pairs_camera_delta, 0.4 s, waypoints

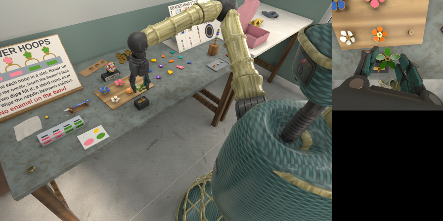R -130 -123 964, -6 68 73, 90 -28 33, 54. Base. Camera 706, 7 -69 -72

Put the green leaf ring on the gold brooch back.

position x=+7 y=+24 z=-21 rotation rx=-0.1 ry=+0.0 rz=+0.0 grip=-3 | base forward=+0 left=+0 turn_left=+0.0
